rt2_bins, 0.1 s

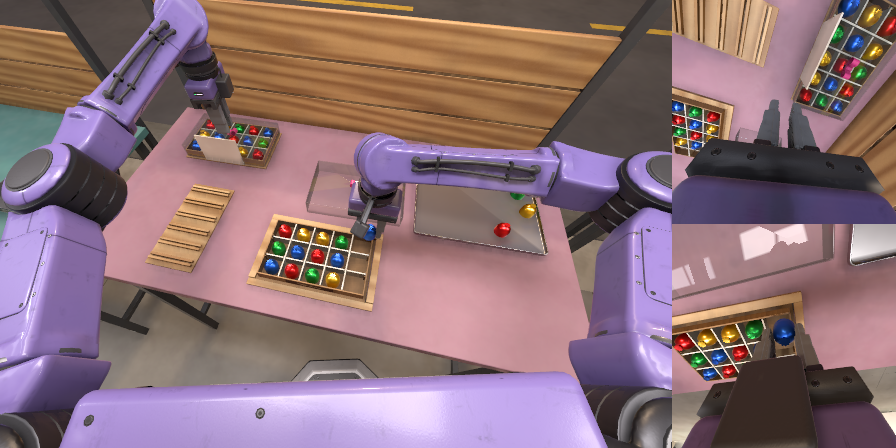R 433 -88 934, 0 -1 -100, -25 -97 1, 31. L 672 243 1032, 0 0 -100, 100 -8 0, 17. Base. Head -2 58. Camera 119 -2 1459, 53 -2 -85, -3 -100 0

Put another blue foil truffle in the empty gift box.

0 127 130 120 128 128 128 185 128 128 128 128 128 128 209 128 128 128 128 128
